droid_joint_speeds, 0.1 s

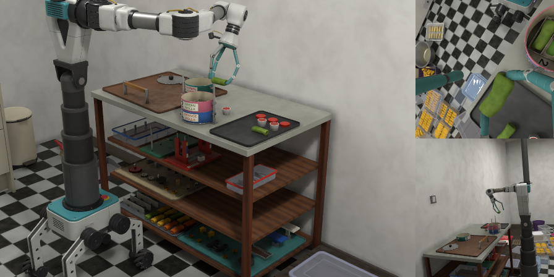R joints 89 80 -89 101 100 -115 25, 356 -542 236, -46 0 -89, 89 -2 -46, 79, tips 0 -46 200, 40 23 200, -40 23 199. Torso joints 429. Base. Camera -1514 -2126 995, 69 61 -39, 66 -75 0

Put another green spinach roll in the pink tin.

[0.30, -0.33, -0.19, 0.30, 0.35, 0.07, 0.58, 0.63, 0.000, 0.000, 0.000, 0.000, 0.000, 0.000, 0.011, -0.003, 0.007, -0.001, 0.000, 0.000, 0.00]
